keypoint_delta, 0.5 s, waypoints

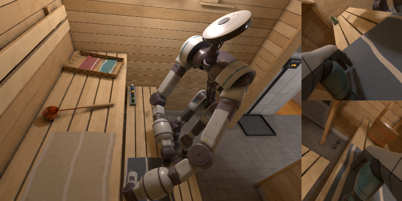R 251 1201 386, -2 100 -2, 8 -2 -100, 92, tips 21 2 153, 30 114 154, 5 114 155. L -6 1198 367, -6 100 2, 6 3 -100, 93, tips 21 -1 154, 30 -114 155, 5 -114 155. Base. Camera 1230, 8 69 72, 99 -11 0

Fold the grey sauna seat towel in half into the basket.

R499510500499500495498500504t500500500m500500500 L497511501500499503500500494t500500500i500500500m500500500 B500500500
